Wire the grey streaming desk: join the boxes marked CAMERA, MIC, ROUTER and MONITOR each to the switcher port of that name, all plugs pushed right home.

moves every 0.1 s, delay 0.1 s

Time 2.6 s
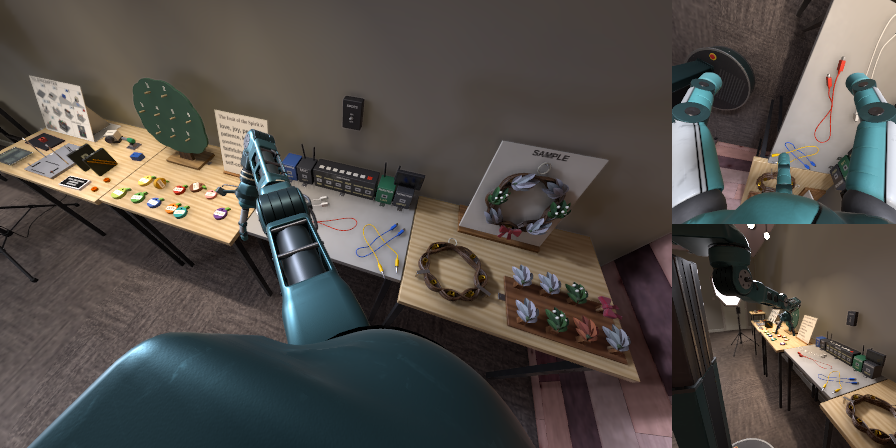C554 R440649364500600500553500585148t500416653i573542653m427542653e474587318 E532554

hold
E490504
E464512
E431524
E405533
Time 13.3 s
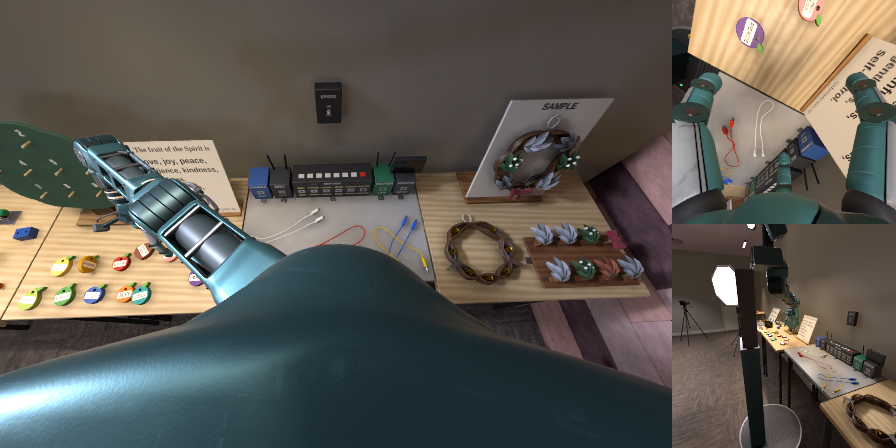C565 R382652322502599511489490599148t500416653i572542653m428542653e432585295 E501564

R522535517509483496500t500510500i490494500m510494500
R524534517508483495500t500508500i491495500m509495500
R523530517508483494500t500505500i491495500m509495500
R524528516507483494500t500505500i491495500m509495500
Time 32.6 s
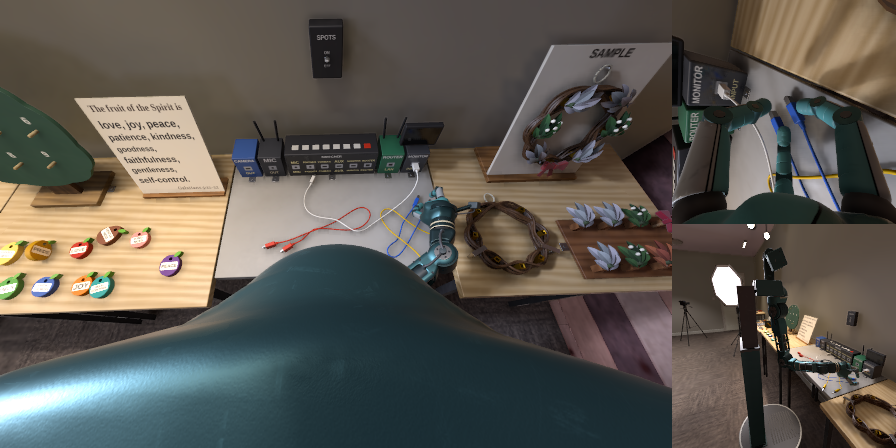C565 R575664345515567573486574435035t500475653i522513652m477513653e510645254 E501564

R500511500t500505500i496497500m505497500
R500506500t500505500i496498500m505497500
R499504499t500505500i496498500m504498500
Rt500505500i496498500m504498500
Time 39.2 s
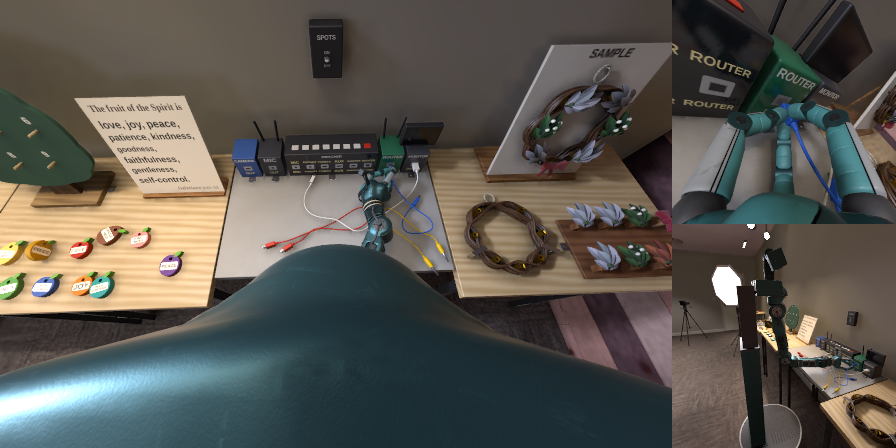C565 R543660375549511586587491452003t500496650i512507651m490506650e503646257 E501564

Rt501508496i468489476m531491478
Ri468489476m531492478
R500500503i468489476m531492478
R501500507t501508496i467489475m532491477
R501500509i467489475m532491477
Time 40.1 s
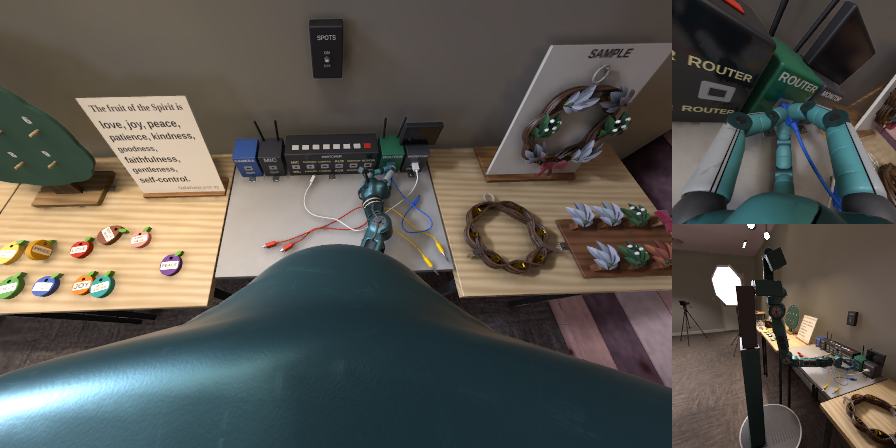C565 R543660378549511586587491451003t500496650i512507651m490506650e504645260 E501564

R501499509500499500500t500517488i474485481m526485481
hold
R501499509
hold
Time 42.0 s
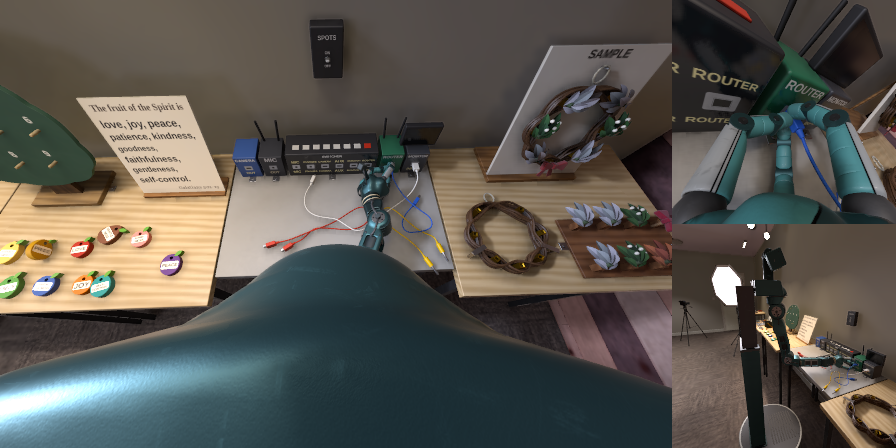C565 R543660381549512586587492452003t500503645i512507651m490506650e505645263 E501564

R506498516
hold
hold
R503499507t500504498i486492492m514492492
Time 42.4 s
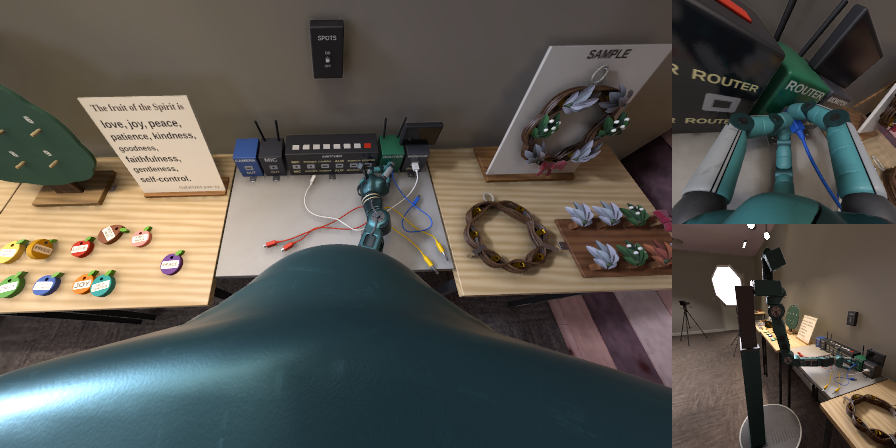C565 R543661382549512586587492451003t500503644i512507650m489506650e505645264 E501564

R500499499500500500500t500500501i499500500m501500500
R500500498t500499500i501500500m499500500
Rt500498500i501501500
R500499499t500497499i501500499m499501499
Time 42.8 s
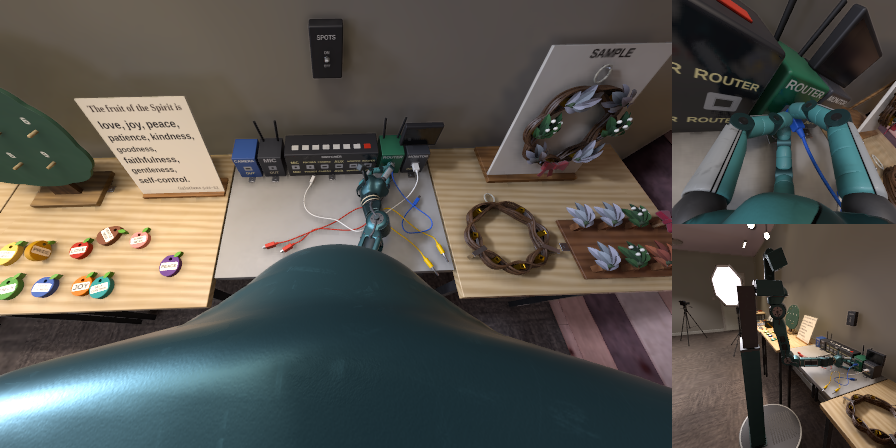C565 R542661379550512586587492451005t500503645i514508651m488507652e504645260 E501564

R500498499t500497500i501501499m498501499
R499498500t500487504i506503501m495503500
R497498500500500501500t500484506m494504501
R493497497500500508500t500484506i504502502m493504501
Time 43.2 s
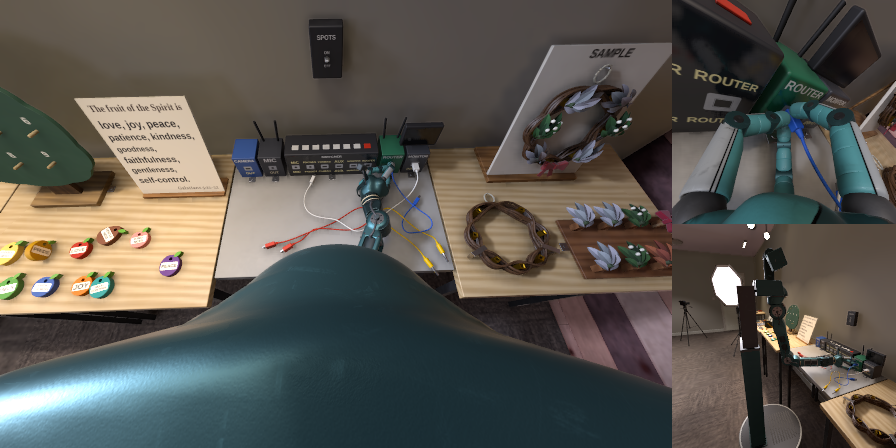C565 R542660379550512586587492451008t500498645i515509650m485509651e504645260 E501564

R490496495500500515500t500488505i500500501m497501501
R490495496499499519500t500488505m501499501
R491495497499499520500t500489504
R493495497499500520500t500490503
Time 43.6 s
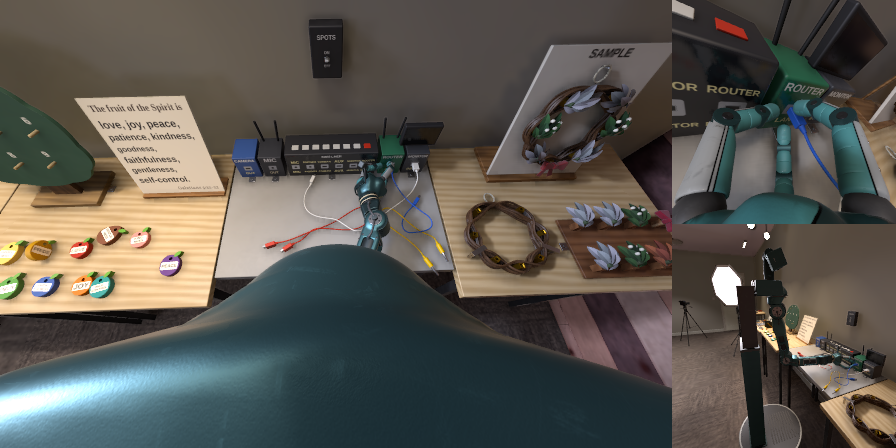C565 R539659378547520586587507451024t500484651i519511652m480512652e503646259 E501564

R494494497499500520500
R496493495500500520500t500496502
R497493493500500520500
R499493491499500520500t500499501
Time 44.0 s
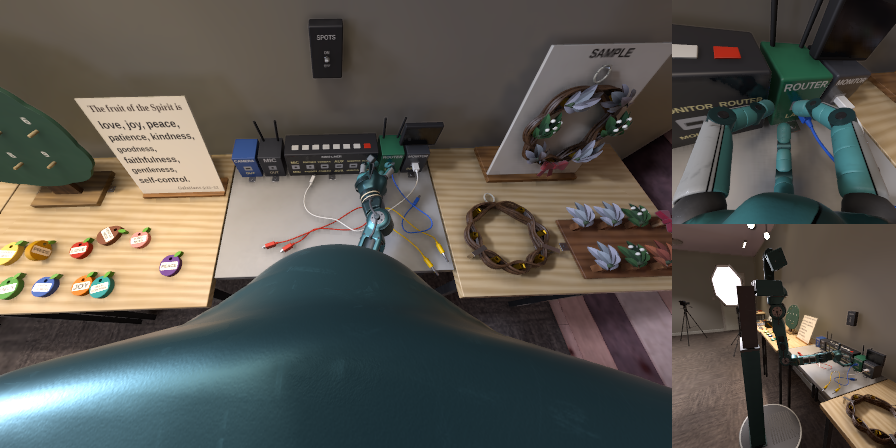C565 R536657376539533586582530451027t500477653i518510652m482510653e503646257 E501564

R501493490499500520500t500503499
R502492491500500520500
R502492492500500519500t500503499
R502492493499500519500
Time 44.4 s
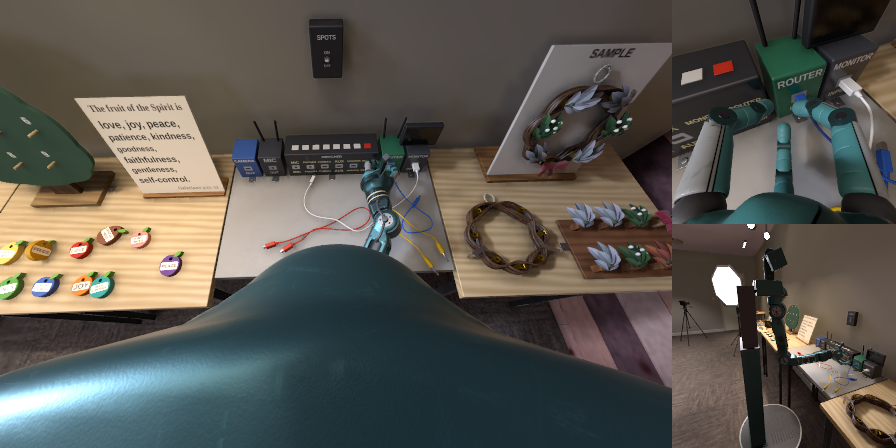C565 R536654372528544586570552451026t500477653i518510652m482510653e503646256 E501564

R502492493499500520500
R501491494499500520500
R502491494499500519500
R502492494499500519500
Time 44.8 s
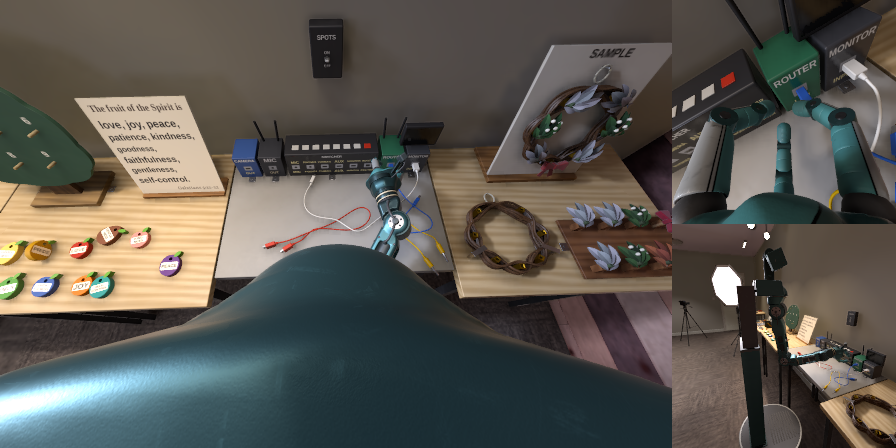C565 R537651370516550585555567451025t500479653i518510652m482510653e504646256 E501564

R502492494500500518500
R501495496500500512500
R500498499
hold
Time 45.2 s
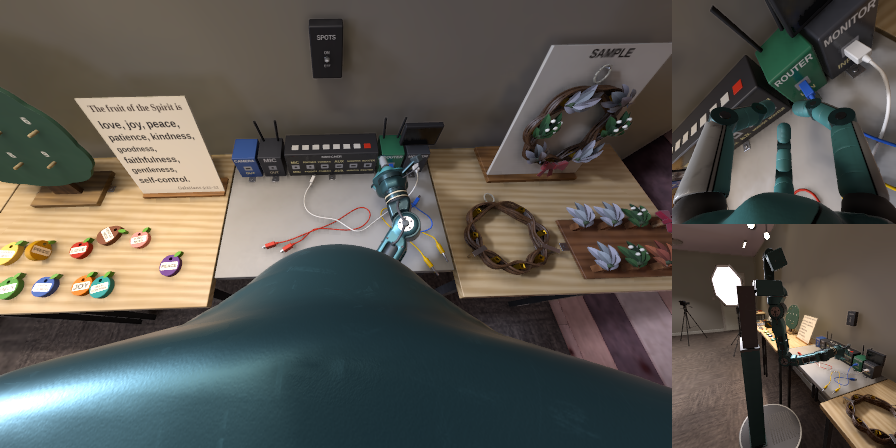C565 R537648367502553585535579450025t500479653i518510652m482510653e505646256 E501564

hold
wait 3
R500501499
hold
hold
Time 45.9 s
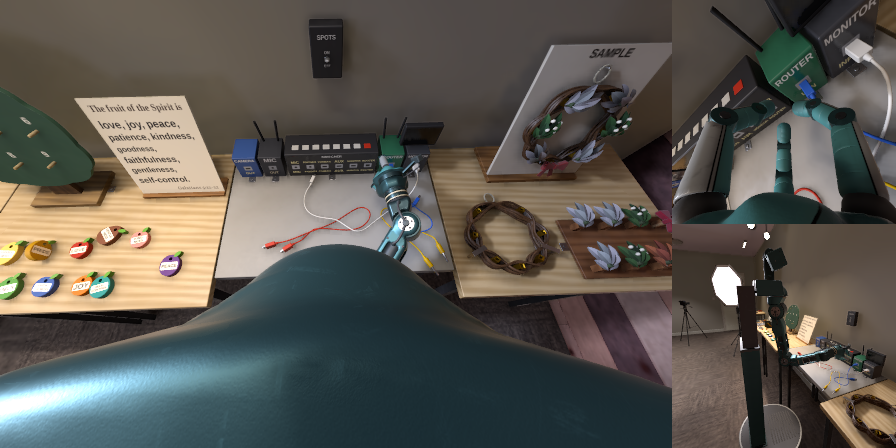C565 R537648367501553585535579450025t500479653i518510652m482510653e505646256 E501564

hold
R519490506499504503500t500496500i504502501m496502500
R539481512498507507500
R552478515497509509500
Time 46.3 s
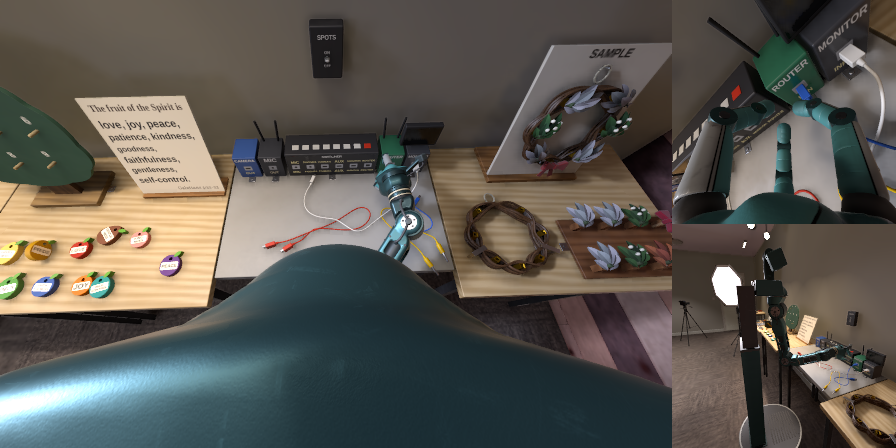C565 R542646369503554584531580448028t500477653i519511652m481511653e507645258 E501564

R553484513495510510500i502501500
R550492505494511510500
R545500496492513510500
R537508486491514510500
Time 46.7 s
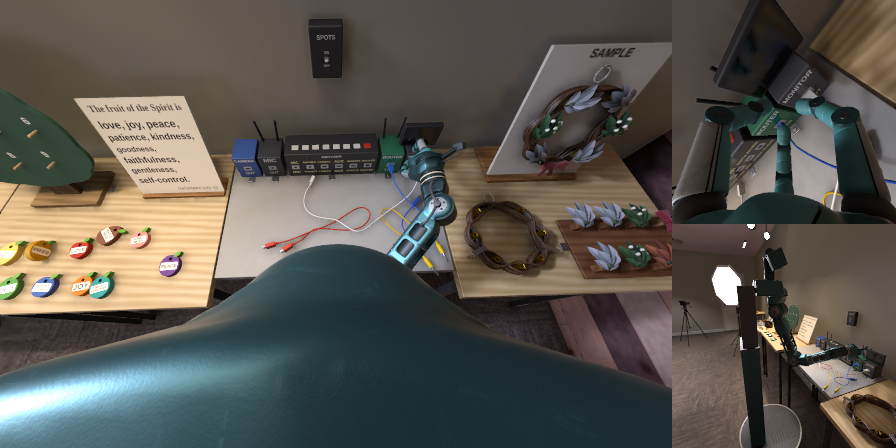C565 R562641372506560580512579440034t500475653i522513653m478513653e518641268 E501564

R528513479491515510500
R517521471491516508500
R506528466493516506500
R493537468495517503500
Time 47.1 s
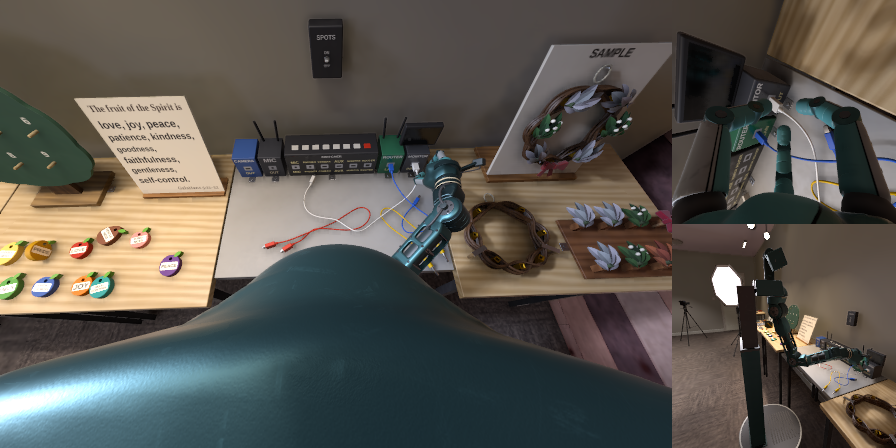C565 R573648362513571569488570430034t500475653i522513653m478513653e520641267 E501564

R485540475498515501500
R487528486499510500500
R494512495
R500501500
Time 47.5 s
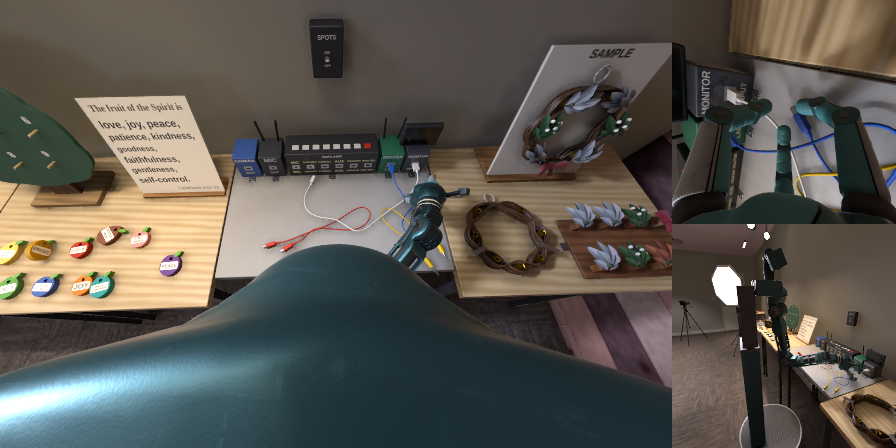C565 R569660353524573564474568432034t500475653i522513653m478513653e508645257 E501564

hold
hold
hold
R499504500t500502499i498499499m502499499
